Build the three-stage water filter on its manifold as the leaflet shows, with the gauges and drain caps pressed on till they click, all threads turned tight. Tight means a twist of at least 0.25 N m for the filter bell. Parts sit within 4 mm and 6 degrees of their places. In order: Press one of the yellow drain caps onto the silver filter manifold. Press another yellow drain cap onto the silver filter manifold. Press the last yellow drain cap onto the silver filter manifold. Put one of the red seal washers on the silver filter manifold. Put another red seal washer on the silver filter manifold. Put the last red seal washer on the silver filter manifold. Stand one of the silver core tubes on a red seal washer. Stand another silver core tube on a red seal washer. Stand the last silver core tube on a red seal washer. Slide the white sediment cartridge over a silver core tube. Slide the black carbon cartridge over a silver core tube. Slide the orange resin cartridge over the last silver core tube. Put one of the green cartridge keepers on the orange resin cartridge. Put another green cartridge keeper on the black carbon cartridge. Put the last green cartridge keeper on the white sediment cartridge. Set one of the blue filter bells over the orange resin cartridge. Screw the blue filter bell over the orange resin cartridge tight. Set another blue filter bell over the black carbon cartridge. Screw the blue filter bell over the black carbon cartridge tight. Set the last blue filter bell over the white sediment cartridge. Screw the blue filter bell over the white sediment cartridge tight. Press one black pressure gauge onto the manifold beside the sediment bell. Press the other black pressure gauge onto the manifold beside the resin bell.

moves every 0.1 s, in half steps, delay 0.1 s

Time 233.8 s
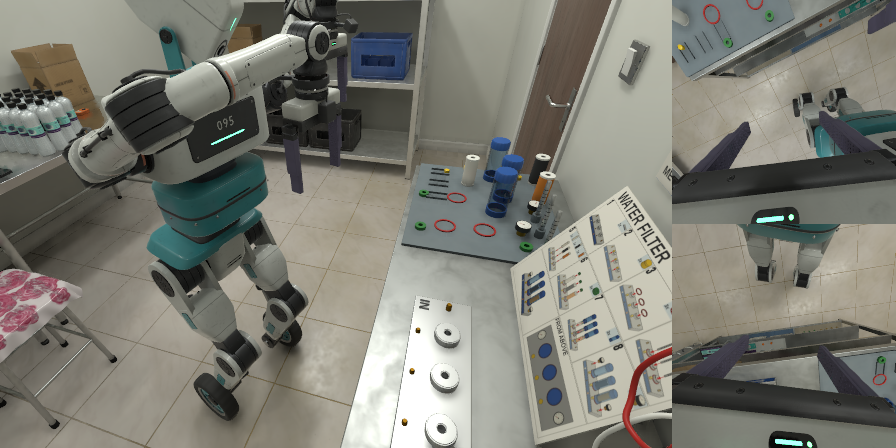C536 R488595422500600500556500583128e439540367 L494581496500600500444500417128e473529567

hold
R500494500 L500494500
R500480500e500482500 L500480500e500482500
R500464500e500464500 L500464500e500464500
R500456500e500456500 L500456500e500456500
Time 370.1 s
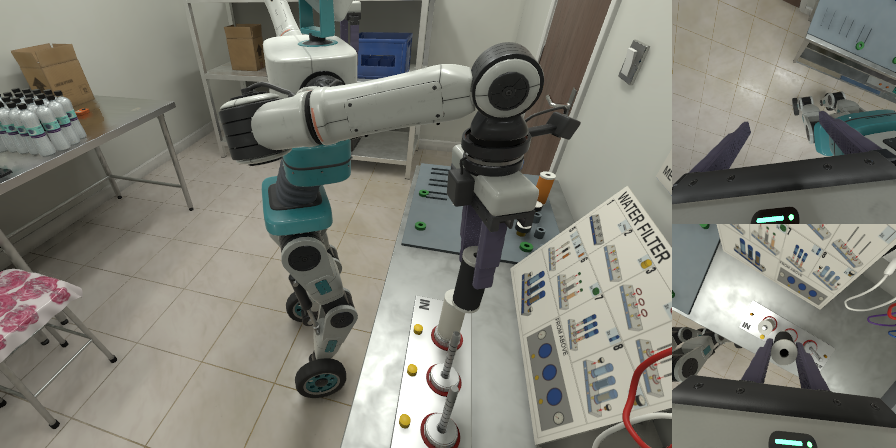C536 R547594340509600501508500400041e472545366 L510568579500600500521500402128e446516613

R488524478498500499500
R498514493
hold
hold
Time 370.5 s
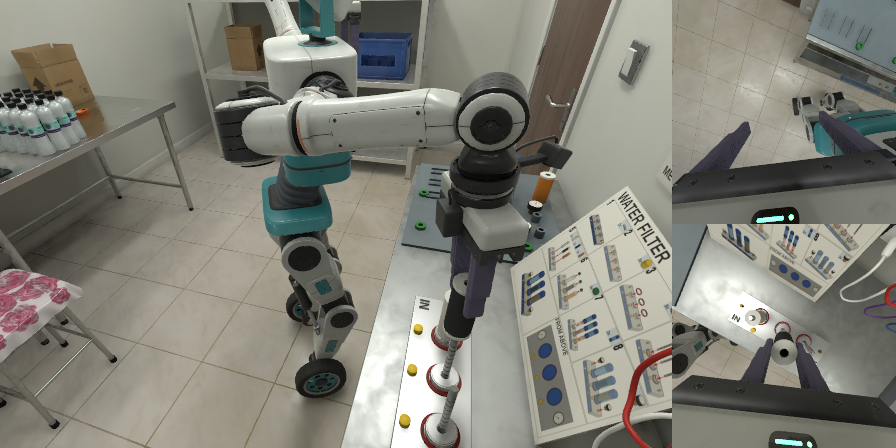C536 R544598336509600500509500400041e471545366 L510568579500600500521500402128e446516613

hold
R501512502
R501528502
R501540502e494518498
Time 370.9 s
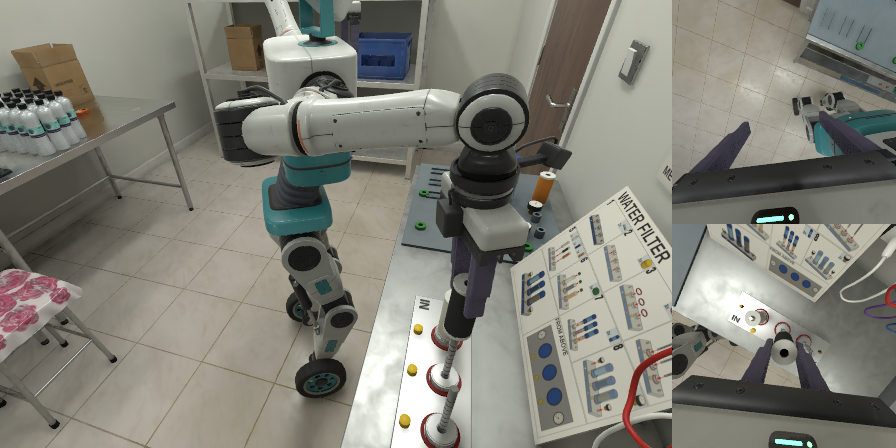C536 R545600336509600500509500400041e471546366 L510568579500600500521500402128e446516613

R500548500e494518498
R500564500
R498578499
R498578499
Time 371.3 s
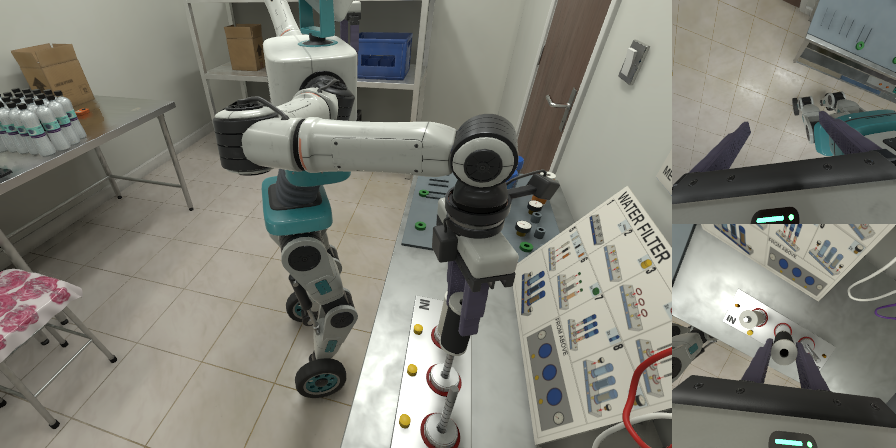C536 R545610336509600501509500400041e470549366 L510568579500600500521500402128e446516613

R498568499
R500552500
R500538500
R500528500e501512498
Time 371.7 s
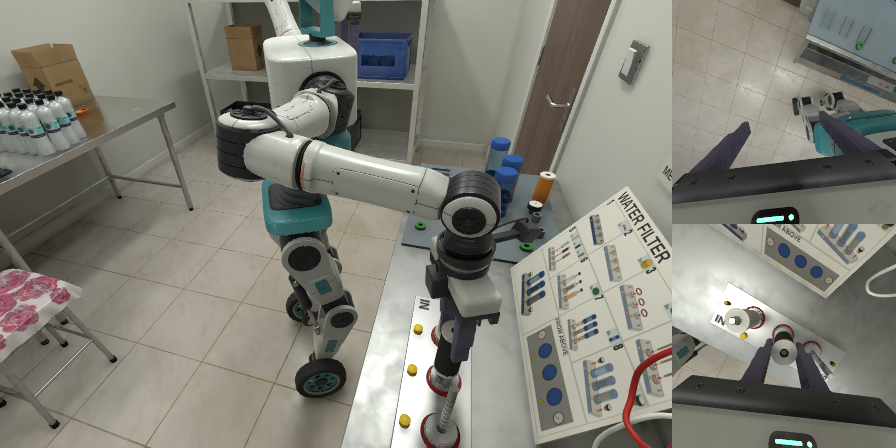C536 R545626336509600500509500400041e470551366 L511568579500600500521500402128e446516613

R500522500
R500512500
hold
hold
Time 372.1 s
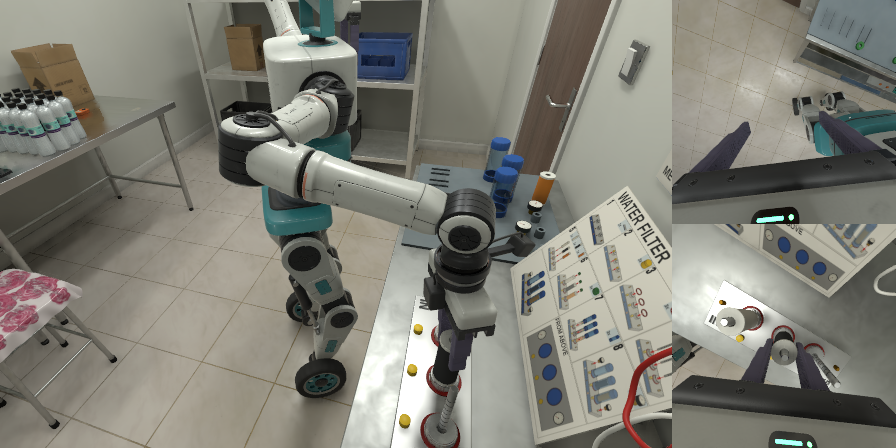C536 R545630336509600501509500400041e470552365 L510568579500600500521500402128e446516613

R500502500500500500515
hold
hold
hold
R500500500
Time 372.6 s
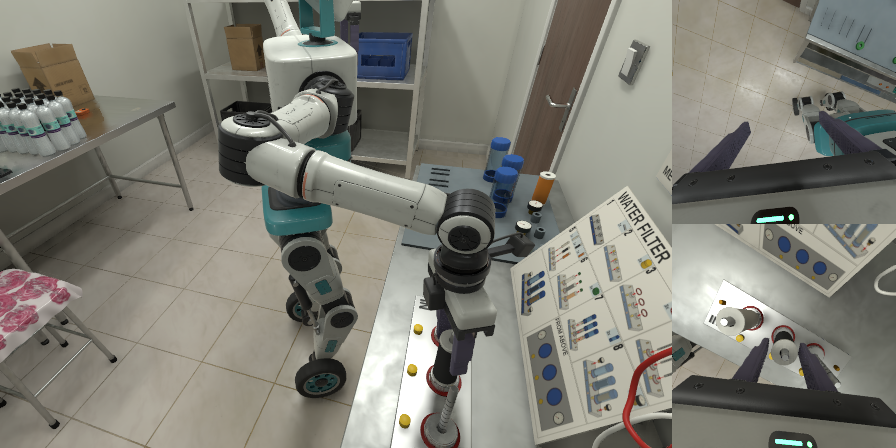C536 R545631336509600500509500400056e470552365 L510568579500600500521500402128e446516613

hold
R500488500
R500468500
R503442503
R508418509
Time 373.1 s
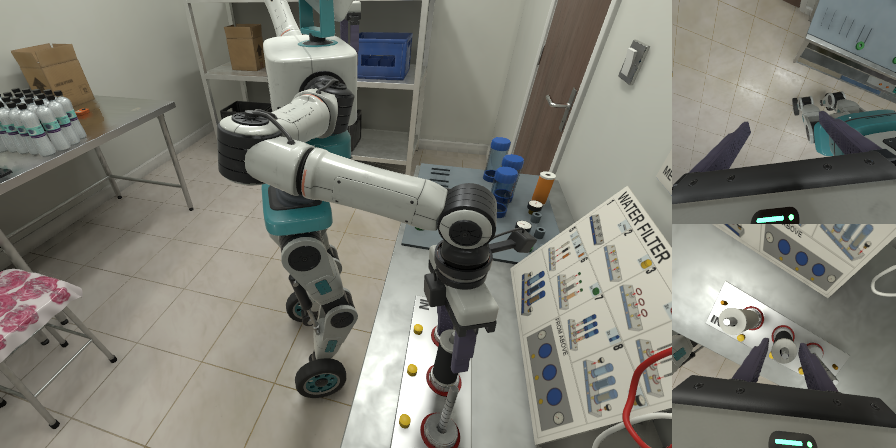C536 R545627336509600500509500400056e470552366 L511568579500600500521500402128e446516613

R519418527e509490498
R539436551
R554462570501498498500
R561486581501496496500
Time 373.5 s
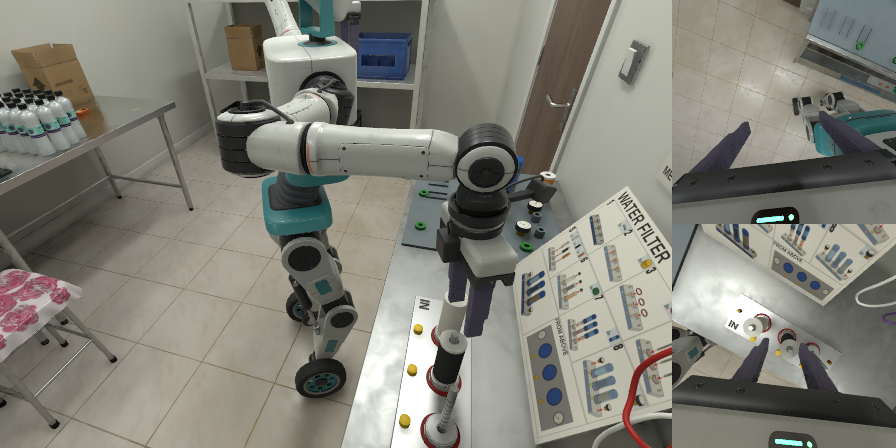C536 R549611342510600500509499400056e472549365 L510568579500600500521500402128e446516613

R563502583501496496504
R565508584501496496500
R565510584502496494500e548516487
R565510584502496494500
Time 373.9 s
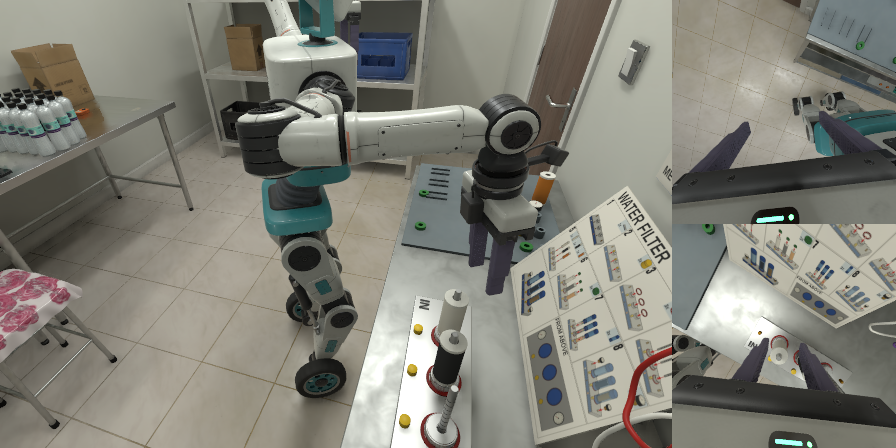C536 R563610360512599500512499401056e480549363 L510568579500600500521500402128e446516613

R565508584502496494500
R565510584504496495500
R563510583502496494500
R563508583502496492500
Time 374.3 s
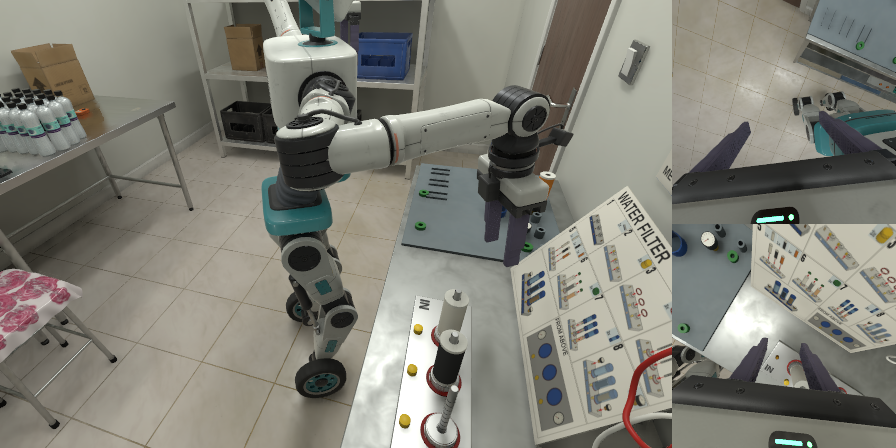C536 R577612379516599502515500401060e493553361 L510568579500600500521500402128e446516613

R565508584502496492500
R565510584502496494500
R565510584502496494500
R565508584502496492500
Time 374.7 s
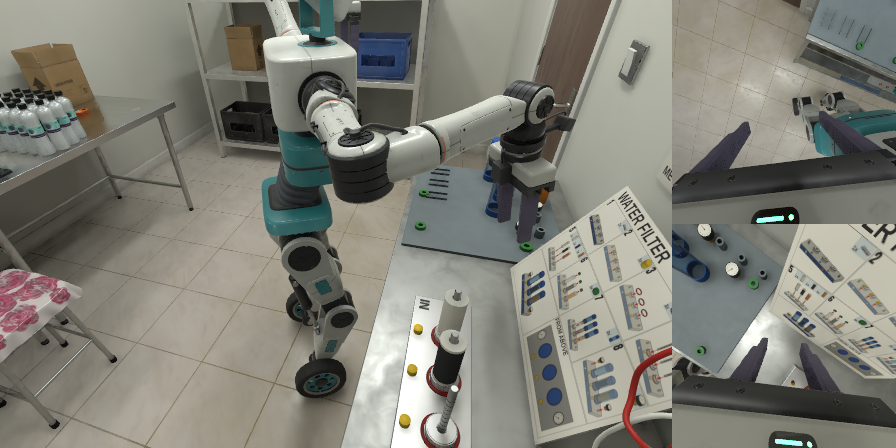C536 R591614397520598503517500402060e511559362 L510568579500600500521500402128e446516613

R563508583502494492500
R565508584502494494500
R565508584500496494500e584522542
R565510584500496492500e576518546
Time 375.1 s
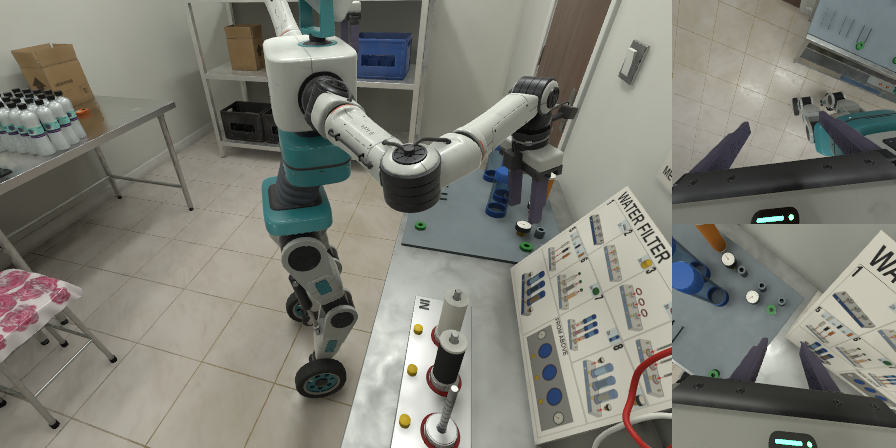C536 R605616416524597505521500402060e530567368 L510568579500600500521500402128e446516613

R565508584502496492500
R563510583502496494500
R563510583502496492500
R563512583502496492500
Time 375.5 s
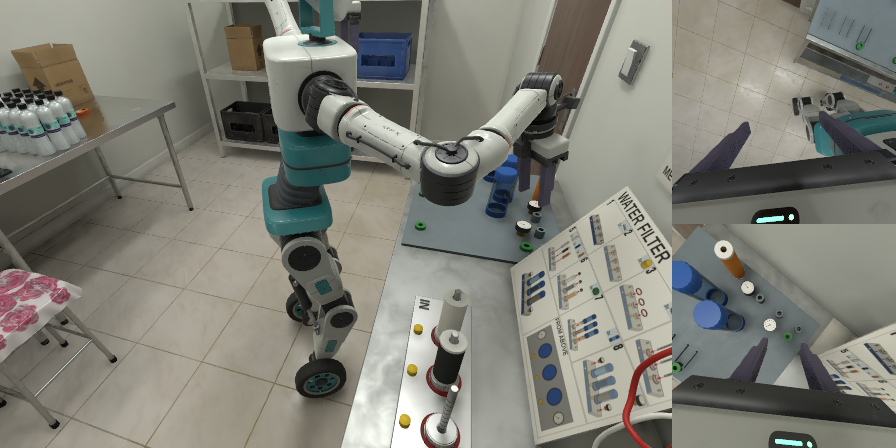C536 R619618434528596507524500403060e547571380 L510568579500600500521500402128e446516613

R563510583502496494500
R565510584502496494500
R565512584502496492500
R565512582502496492500
